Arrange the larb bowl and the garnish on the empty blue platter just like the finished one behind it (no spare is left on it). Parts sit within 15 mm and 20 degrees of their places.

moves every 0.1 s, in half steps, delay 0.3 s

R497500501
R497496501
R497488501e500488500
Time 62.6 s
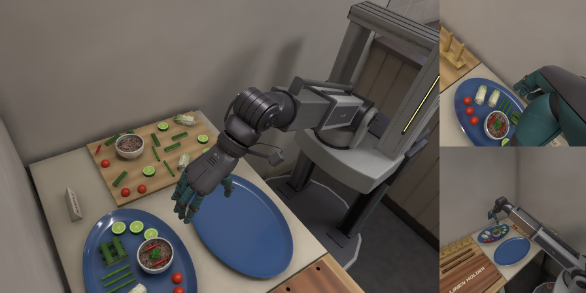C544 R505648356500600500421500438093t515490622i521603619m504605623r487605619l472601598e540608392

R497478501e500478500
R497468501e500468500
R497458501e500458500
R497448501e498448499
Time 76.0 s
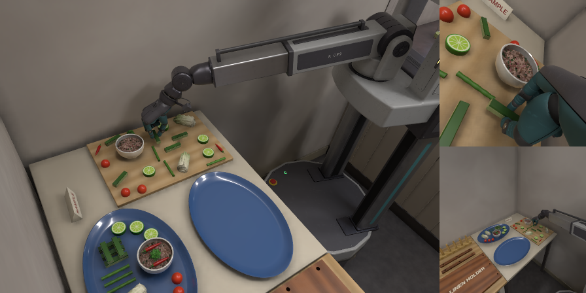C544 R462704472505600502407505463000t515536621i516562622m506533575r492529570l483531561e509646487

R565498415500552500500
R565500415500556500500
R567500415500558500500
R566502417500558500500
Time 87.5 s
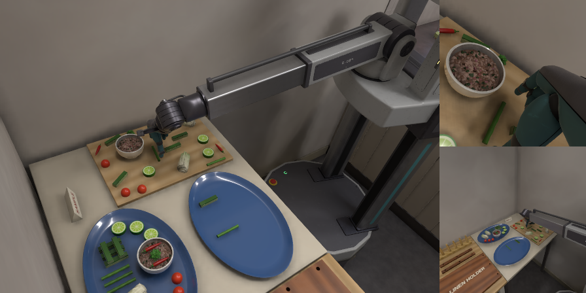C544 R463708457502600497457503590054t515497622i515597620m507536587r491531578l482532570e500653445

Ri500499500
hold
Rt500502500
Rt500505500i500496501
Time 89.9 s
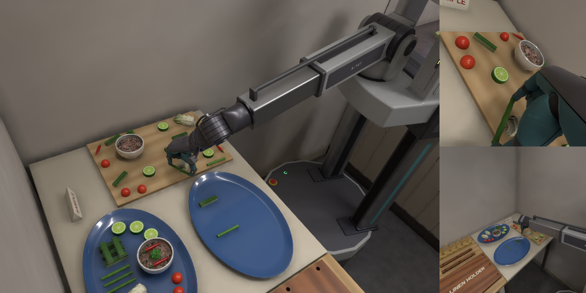C544 R489702426503600499409503541042t514502622i515585623m507533575r492529568l483531560e536646432

R565500424498440499500
R565502424498444499500
R565506425498446499500
R562518426498450499500t501508500i501491500m500500501r500501499l501500502
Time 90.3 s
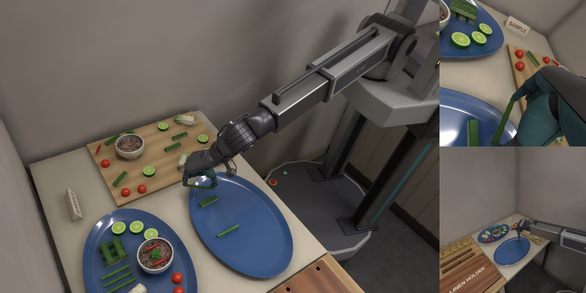C544 R503702409503600501400503497042t514502622i515585623m507533573r492529567l483531559e550645429

R557534433498454499500
R537550455499466497500t500507500
R519558476497476497500t500506500i500492501m500500502r499500500l500500502
R506538492496488498500t500505500i500493501m500501503r499500501l500501503
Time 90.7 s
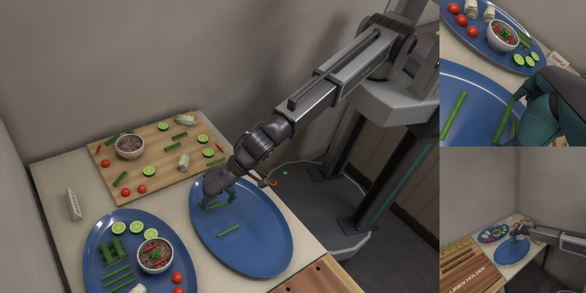C544 R517705393502600502409503459042t515502622i515585622m507533574r492529567l483531559e558649423

R500514500t500504500i500493500m500501504r499500502l500501504
Rt500509500i501490500
Rt500510500i501489500m500500499r500500498l501500501
R497500501t500508500i501492500l501500499
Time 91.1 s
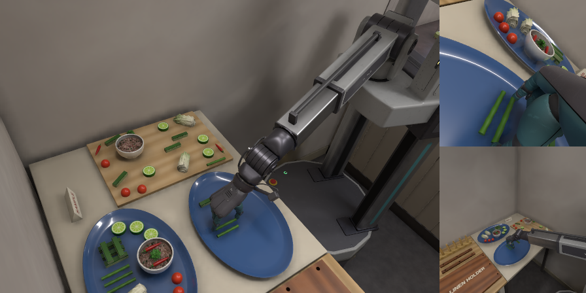C544 R522714388503600502416503446043t515502622i515585623m507533576r492529569l483531561e559656422

R492504499t500502500i500498500m500500499r500500499l500500499
R488508497t500499500i500501500m500500501r500500501l500500501
R492508499r500500501l500500501
Rt500499500i500501500
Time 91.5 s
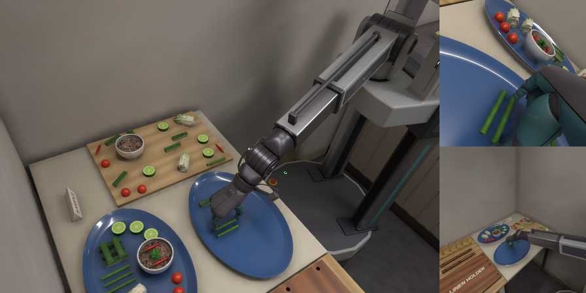C544 R522714388503600502416503446043t515502622i515585622m507534577r492530570l483531562e559656422

Rt500499500
Rt500496500i500502500
Rt500493500i500507499m500501503r500500502l500500502
R498494504t500493500i500511498m500502506r500501503l500501506
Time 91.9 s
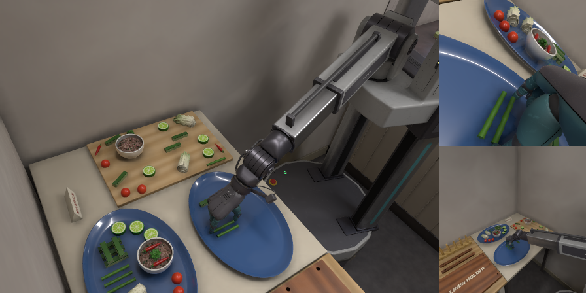C544 R520715388503600502416503446045t515500622i515588622m507534577r492529571l482531562e557657422

R497466507t500497500i500508499m500502507r500501503
R497440518i500503499m500501505r500501503l500501506
R497442549t500502500m500501503r500501503
R492458579t500503500m500501502
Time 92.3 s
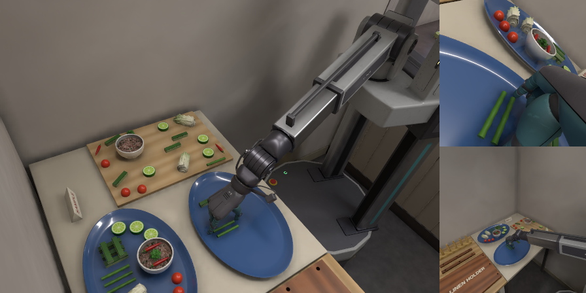C544 R520714388503600502416503446058t515493622i515596621m507535582r492530574l482531566e557654423

R491476596t500503500
R490490600t500503500
R489498602
R490500605503502499500
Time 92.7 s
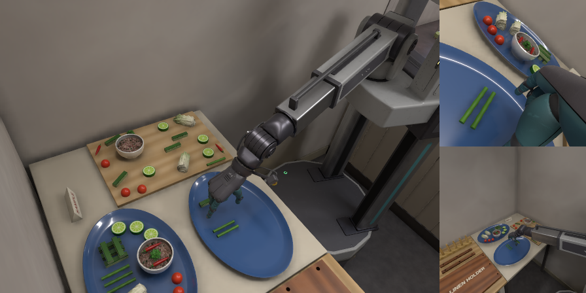C544 R519703400503600501416503446057t515495622i515597620m507536586r492531578l482532570e558646436

R491500603
R491502603
R491502603
R489500602
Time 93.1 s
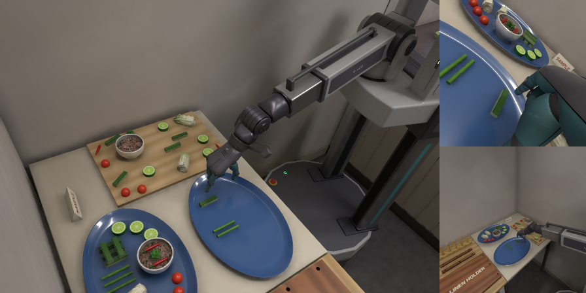C544 R518702422503600502415504447055t515497622i515597620m507536586r492531578l482532570e558645455

R491498592
R493500577
R494500545
R496500515
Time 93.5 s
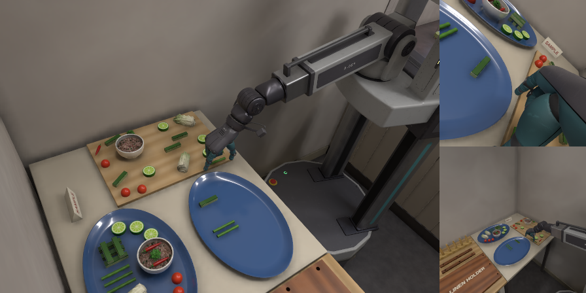C544 R516703444503600502415504447055t515497622i515597620m507536586r492531578l482532570e558645473

hold
hold
R499500502
hold
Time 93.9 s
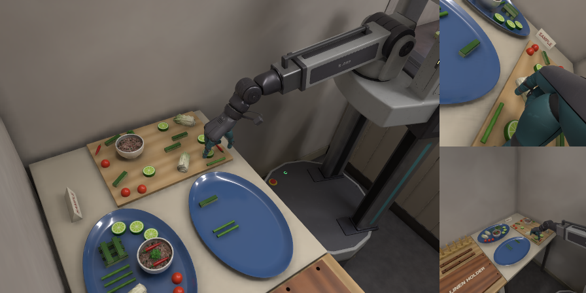C544 R515702452503600502415504447055t515497622i515597620m507536586r492531578l482532570e558645478

hold
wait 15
R498526499
R498548499
R498554499
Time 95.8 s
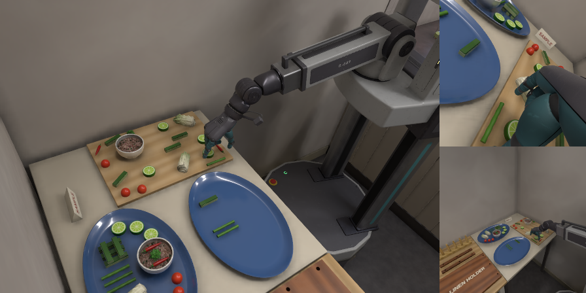C544 R515702452503600502415504447055t515497622i515597620m507536586r492531578l482532570e558645478

R497544501
R497524501
R499508502500502500500
Rt500501500i500504499
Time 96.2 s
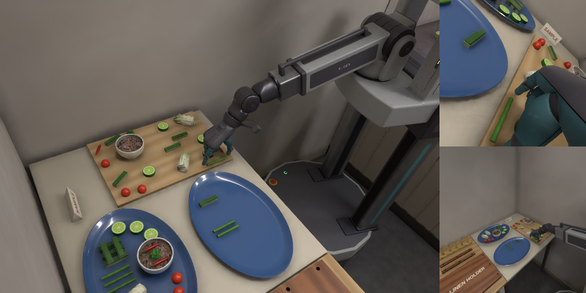C544 R515713452503600502415504447055t515497622i515597620m507536586r492531578l482532570e557653477

Rt500506501i500499501m500499499r500499498l500500499
Rt501508501i501496501m500498496r500499496l501499497
Rt501509501l502499496
R497502501497500501500t500509500i500496501m500498496r500499496l502500496
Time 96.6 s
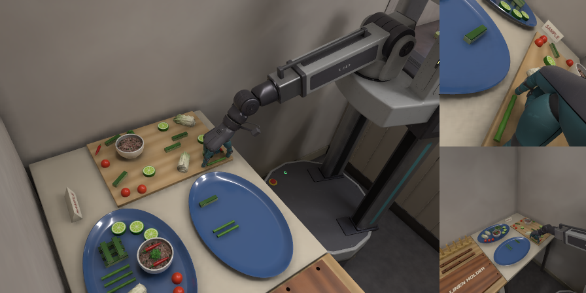C544 R515713452503600502415504448055t515497622i515599620m507536586r492531578l482532570e557654477

Ri500497501m500498496r500499496l501500496
Rm500499496r500499496l501499496
Rt501509500i500496501m500499496r500499496l501500496
Rt501510500i500495501m500499496r500499496
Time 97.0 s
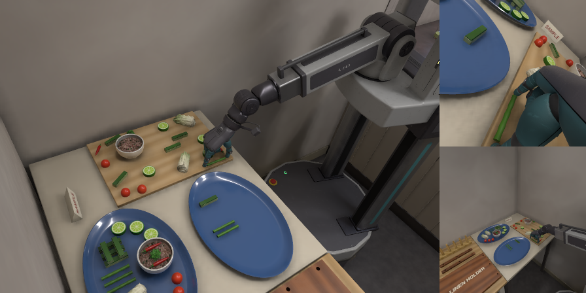C544 R515713452503600502415504448048t515501622i516594621m507534582r492530574l483531565e557654478

Rt501510500i500494501m500499496r500499496
R499500497t500510500m500500497r500500496l500500499
R500484485i500494501m500500497
R499468467
